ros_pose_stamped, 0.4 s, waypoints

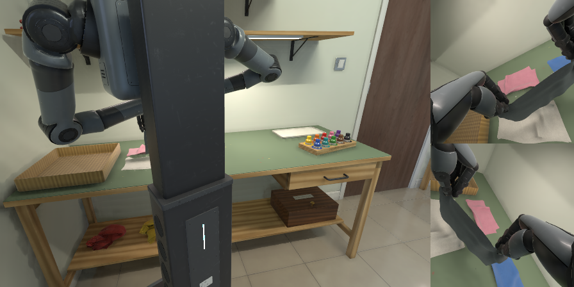R 446 -244 187, -1 0 -100, 98 22 -1, 0, tips 15 42 124, 24 49 124, 6 51 126, -13 48 121. L 452 -62 186, -1 0 -100, -100 4 1, 0, tips 15 -39 124, 24 -51 125, 6 -50 126, -13 -48 121. Base. Camera -579 228 489, 78 -52 -36, -56 -83 -2
right_pose: {position: {x: 0.4456, y: -0.2440, z: 0.1867}, orientation: {x: -0.626, y: -0.780, z: 0.003, w: 0.002}}
right_gripper: {position: 0.0000}
right_thumb: {thumb_x: 0.0146, thumb_y: 0.0420, thumb_z: 0.1240}
right_index: {index_x: 0.0236, index_y: 0.0491, index_z: 0.1245}
right_middle: {middle_x: 0.0056, middle_y: 0.0513, middle_z: 0.1258}
right_ring: {ring_x: -0.0126, ring_y: 0.0478, ring_z: 0.1208}
left_pose: {position: {x: 0.4524, y: -0.0619, z: 0.1864}, orientation: {x: 0.692, y: -0.722, z: -0.001, w: 0.004}}
left_gripper: {position: 0.0000}
left_thumb: {thumb_x: 0.0152, thumb_y: -0.0393, thumb_z: 0.1239}
left_index: {index_x: 0.0238, index_y: -0.0512, index_z: 0.1252}
left_middle: {middle_x: 0.0056, middle_y: -0.0503, middle_z: 0.1257}
left_ring: {ring_x: -0.0126, ring_y: -0.0476, ring_z: 0.1213}
base: {forward: 0.0000, left: 0.0000, turn_left: 0.000}

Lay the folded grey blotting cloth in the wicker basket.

right_pose: {position: {x: 0.4434, y: -0.2473, z: 0.1867}, orientation: {x: -0.627, y: -0.779, z: -0.002, w: -0.002}}
right_gripper: {position: 0.0005}
right_thumb: {thumb_x: 0.0216, thumb_y: 0.0750, thumb_z: 0.1079}
right_index: {index_x: 0.0218, index_y: 0.0294, index_z: 0.1151}
right_middle: {middle_x: 0.0056, middle_y: 0.0393, middle_z: 0.1195}
right_ring: {ring_x: -0.0122, ring_y: 0.0481, ring_z: 0.1205}
left_pose: {position: {x: 0.4513, y: -0.0636, z: 0.1864}, orientation: {x: 0.691, y: -0.723, z: 0.006, w: 0.003}}
left_gripper: {position: 0.0009}
left_thumb: {thumb_x: 0.0210, thumb_y: -0.0722, thumb_z: 0.1078}
left_index: {index_x: 0.0218, index_y: -0.0315, index_z: 0.1162}
left_middle: {middle_x: 0.0056, middle_y: -0.0380, middle_z: 0.1190}
left_ring: {ring_x: -0.0122, ring_y: -0.0482, ring_z: 0.1212}
base: {forward: 0.0000, left: 0.0000, turn_left: 0.032}
